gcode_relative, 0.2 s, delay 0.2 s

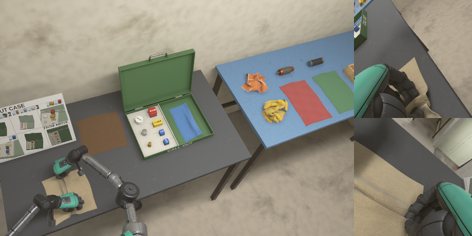R 630 -105 14, 2 6 -100, 18 98 7, 0, tips 16 44 122, 21 57 125, 4 54 125, -12 51 122, -28 53 110. L 437 -85 14, -1 -2 -100, 18 98 -2, 22, tips 16 -31 123, 21 -67 124, 4 -69 124, -13 -66 122, -28 -68 109. Base. Camera -136 -112 1637, 40 -37 -83, -53 -84 12

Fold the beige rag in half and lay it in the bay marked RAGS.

T2 G91 G1 X-0.3 Y-0.2 Z0.4 A0.0 B0.0 C0.0 S24.7
T2 M100 (thumb) -1.0 1.4 -0.1
T2 M100 (ring) 0.0 1.1 0.0
T2 M100 (little) 0.9 1.3 0.0
